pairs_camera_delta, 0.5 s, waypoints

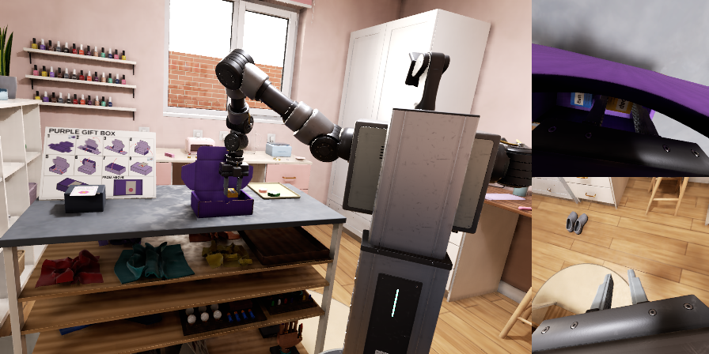R 766 257 1364, 28 73 63, 78 21 -59, 26. L -138 60 1282, -11 95 29, 91 -1 41, 41. Base. Camera 1238, 9 -97 -23

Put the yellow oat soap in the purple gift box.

R: position x=-1 y=+0 z=+0 | L: position x=-9 y=+51 z=+11 rotation rx=+0.0 ry=-0.2 rz=+0.2 grip=-9 | base forward=+0 left=+0 turn_left=+0.0
